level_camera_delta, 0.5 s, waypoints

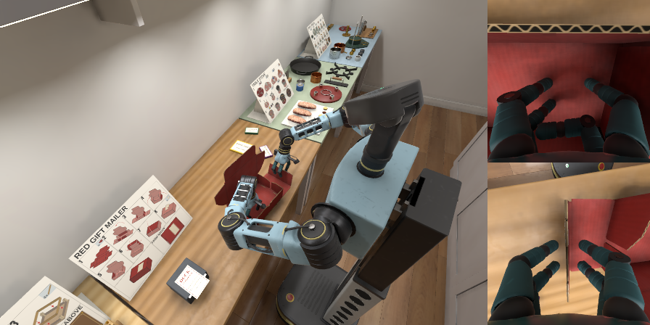R 131 1000 863, -11 99 -13, -63 -17 -76, 28, tips 18 -22 131, 19 22 131, -19 22 131, -19 -22 131. L -35 1043 651, 0 100 0, -65 0 -76, 44, tips 19 30 130, 19 -30 129, -19 -28 129, -19 -28 84. Base. Camera 1059, -5 73 69, 100 7 0

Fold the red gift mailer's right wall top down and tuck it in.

R499501500500500500488t500506500i500494500m500495500r500506500 L500508499500500500498t499498503i500501503m500500503r500500500 B500500500
